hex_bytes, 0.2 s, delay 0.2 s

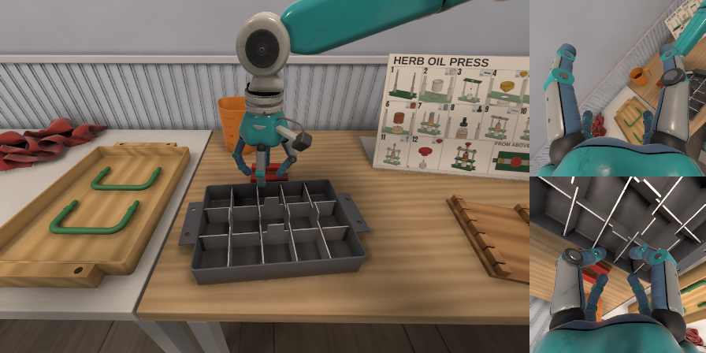R -2 254 340, -1 100 3, -99 -1 12, 47, tips 0 -30 123, 30 0 123, 0 30 123, -31 0 124. L -244 -224 190, 39 29 87, 92 -16 -36, 126, tips 0 73 123, 73 0 123, 0 -73 123, -73 0 123. Base. Head -20 38. Camera 364, 0 62 79, 100 0 0

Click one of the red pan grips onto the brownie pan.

74E7DE80C80A7D56309FF800800800800800800800800800800800800800800800800800800000800800800800800800800800800800800800800800800800800
